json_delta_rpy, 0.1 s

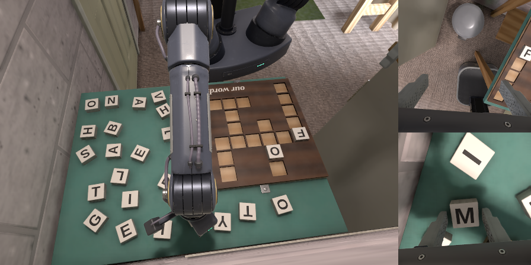R 615 -405 29, 0 0 -100, -97 -22 0, 53. L 501 200 244, 0 0 -100, 0 -100 0, 110. Base. Camera 697 -434 615, -44 20 -88, 38 92 1

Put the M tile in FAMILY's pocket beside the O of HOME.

{"right": {"position": {"x": 0.0, "y": -0.1, "z": -2.1}, "grip": 0.32}}
